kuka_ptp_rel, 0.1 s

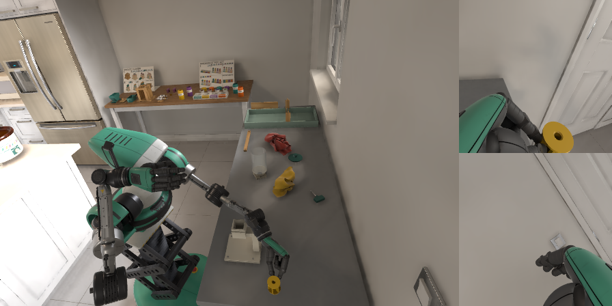R joints 101 42 -16 131 59 -97 115, 404 -116 536, 54 82 -20, 84 -50 21, 96, tips 15 -12 123, 21 106 124, 4 106 125, -13 107 122, -28 104 102. L joints 73 -3 -36 61 36 -53 60, 726 -124 125, 9 -77 -63, -99 -12 0, 0, tips 15 -41 124, 16 -54 126, 6 -44 64, -10 -42 57, -22 -41 52. Torso joints 168. Base. Camera 888 -624 992, -41 74 -54, 90 41 -12

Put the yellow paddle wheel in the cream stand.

R: PTP_REL {A1 0.10, A2 -0.05, A3 -0.06, A4 0.01, A5 -0.01, A6 -0.06, A7 0.05}
L: PTP_REL {A1 -0.30, A2 1.07, A3 -0.37, A4 2.94, A5 -0.02, A6 -1.93, A7 -0.39}
